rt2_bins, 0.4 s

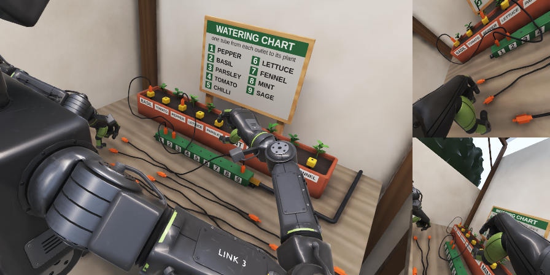R 486 -144 253, 24 73 -64, 43 51 74, 22, tips 15 21 124, 15 72 125, 7 44 74, -10 40 66, -21 39 60. L 400 268 52, 0 0 -100, -96 -28 0, 26, tips 16 -18 107, 16 -75 108, 6 -44 74, -10 -40 66, -22 -39 59. Base. Camera -97 -470 664, 70 45 -56, 58 -81 8

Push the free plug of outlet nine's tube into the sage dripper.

0 128 128 128 128 128 128 196 128 128 128 128 128 128 128 128 128 128 128 128 128 128 128 128 128 122 128 128 128 184 128 128 128 128 128 128 128 128 128 128 128 128 128 128 128 128 128 128
